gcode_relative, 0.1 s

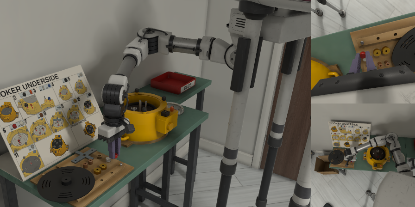R 365 484 811, 0 -1 -100, -27 96 -1, 16. Base. Camera -462 1044 1447, 68 -61 -41, -65 -76 4

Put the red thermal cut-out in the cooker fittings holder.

G91 G1 X0.0 Y0.4 Z-6.7 A0.1 B0.2 C-0.1 S0.1
